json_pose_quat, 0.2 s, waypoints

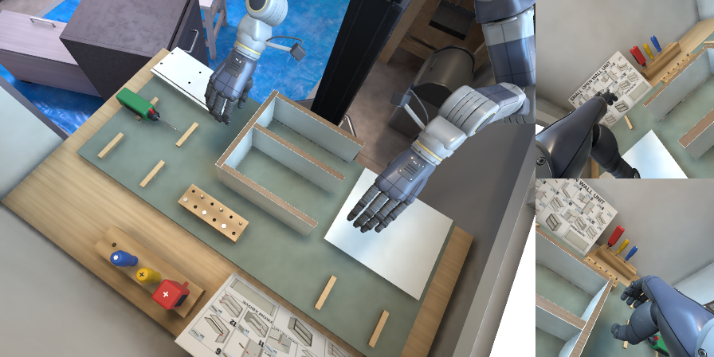R 510 -111 205, 17 0 -99, 99 0 17, 44, tips 15 17 125, 21 77 126, 4 75 126, -13 76 121, -28 77 109. L 519 260 226, 17 -2 -98, -97 17 -17, 96, tips 15 36 107, 21 -130 107, 3 -131 109, -13 -131 105, -30 -124 85. Base. Camera 831 146 840, -33 -14 -93, -55 83 7
{"right": {"position": [0.510, -0.111, 0.205], "rotation": [0.058, 0.704, 0.705, 0.061], "gripper": 0.044, "thumb": [0.015, 0.017, 0.125], "index": [0.021, 0.077, 0.126], "middle": [0.004, 0.075, 0.126], "ring": [-0.013, 0.076, 0.121], "little": [-0.028, 0.077, 0.109]}, "left": {"position": [0.519, 0.260, 0.226], "rotation": [0.061, -0.642, 0.761, -0.063], "gripper": 0.096, "thumb": [0.015, 0.036, 0.107], "index": [0.021, -0.130, 0.107], "middle": [0.003, -0.131, 0.109], "ring": [-0.013, -0.131, 0.105], "little": [-0.030, -0.124, 0.085]}, "base": [0.000, 0.000, 0.000]}

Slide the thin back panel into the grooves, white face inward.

{"right": {"position": [0.500, -0.037, 0.203], "gripper": 0.025, "thumb": [0.015, 0.031, 0.123], "index": [0.021, 0.066, 0.125], "middle": [0.004, 0.068, 0.125], "ring": [-0.013, 0.071, 0.121], "little": [-0.028, 0.073, 0.109]}, "left": {"position": [0.504, 0.336, 0.204], "rotation": [0.068, -0.666, 0.743, -0.020], "thumb": [0.015, 0.036, 0.106], "middle": [0.004, -0.131, 0.109], "little": [-0.031, -0.124, 0.084]}, "base": [0.000, 0.001, 0.000]}
